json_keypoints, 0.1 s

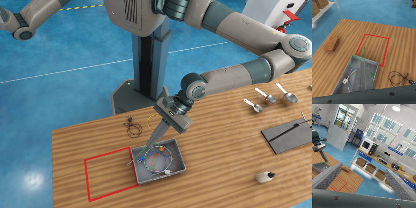R 627 -105 473, 39 91 -13, 89 -34 32, 128. L 538 410 158, 64 -18 -75, -26 -97 1, 0. Camera 734 506 780, -48 -23 -85, -52 85 6
{"right": {"points": [579.2, -214.4, 489.0, 561.0, -80.2, 449.8, 692.1, -130.3, 496.8]}, "left": {"points": [461.2, 431.7, 247.6, 535.1, 400.6, 157.7, 540.3, 419.9, 157.5]}}

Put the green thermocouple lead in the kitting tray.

{"right": {"points": [579.6, -214.4, 488.6, 561.5, -80.1, 449.5, 692.5, -130.4, 496.5]}, "left": {"points": [452.1, 489.9, 247.6, 520.1, 446.3, 158.3, 528.6, 464.4, 158.1]}}
